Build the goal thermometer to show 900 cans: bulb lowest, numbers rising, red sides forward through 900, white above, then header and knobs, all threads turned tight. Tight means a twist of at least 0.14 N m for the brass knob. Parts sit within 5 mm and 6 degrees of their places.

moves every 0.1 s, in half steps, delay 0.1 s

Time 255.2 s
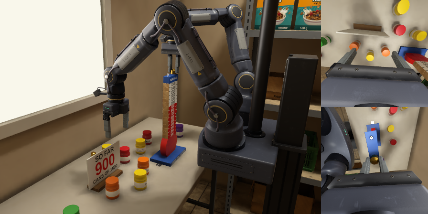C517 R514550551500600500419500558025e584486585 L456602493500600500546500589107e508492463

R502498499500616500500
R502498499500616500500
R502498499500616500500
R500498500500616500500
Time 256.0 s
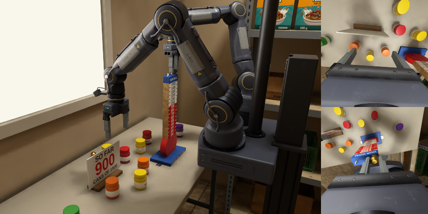C517 R514550550500600500566500575025e587483579 L456602493500600500546500589107e508492463

R502498499500618500500
R504498498500614500500
R502498499500618500500
R502500499500612500500e500500496
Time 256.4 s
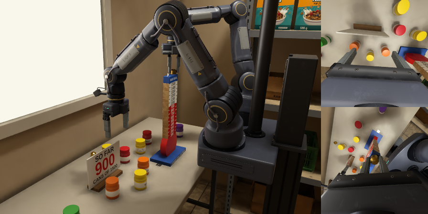C517 R514550551500600500600500500026e588482577 L456602493500600500546500589107e507492463

R502500499501590502500
R502500499500568500500
R502498499500544500500
R502498499500526500500
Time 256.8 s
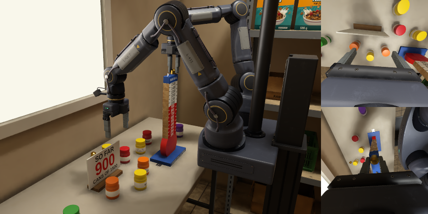C517 R514550551500600500583500445025e588482576 L456602493500600500546500589107e508492463

R503498501500512500500
hold
hold
R503498501500504500500
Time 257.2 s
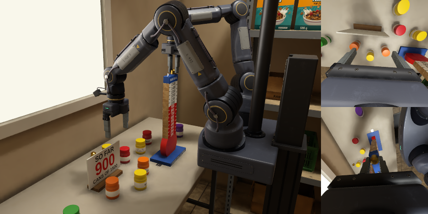C517 R514550550500600500579500439025e588482575 L456602493500600500546500589107e508492463

R503498501500506500500
hold
hold
R503498501501502502521
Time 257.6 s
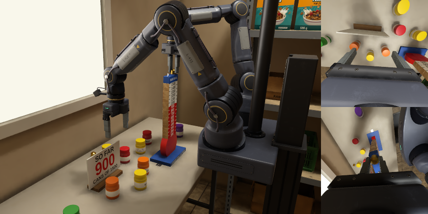C517 R514550550500600500578500437025e588482575 L456602493500600500546500589107e508492463

hold
R503498501500502500500
hold
hold
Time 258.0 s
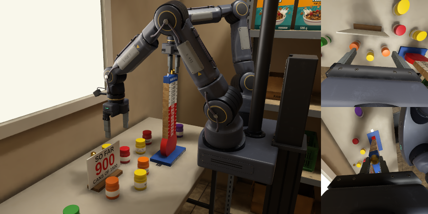C517 R514550551500600500578500437033e588482575 L456602493500600500546500589107e508492463

hold
hold
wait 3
R505484502 L495502509500500500460
R510466507 L487506519500500500460
